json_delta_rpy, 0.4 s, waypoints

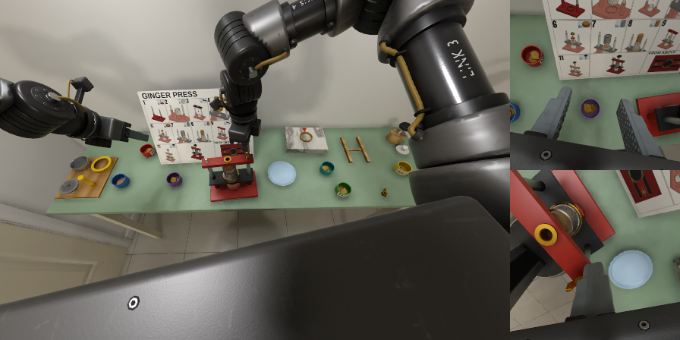R 460 -59 223, -1 0 -100, 89 -46 0, 0. L 529 256 278, 48 -22 -85, -42 -91 0, 53. Base. Camera 117 -14 648, 51 -11 -85, -21 -98 0

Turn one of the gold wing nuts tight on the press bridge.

{"right": {"position": {"x": -29.5, "y": -23.4, "z": -0.7}, "rotation": {"roll": -0.1, "pitch": -0.2, "yaw": 0.1}}, "left": {"position": {"x": -0.2, "y": -0.6, "z": 0.2}}, "base": {"forward": -0.1, "left": 0.0, "turn_left": 0.0}}
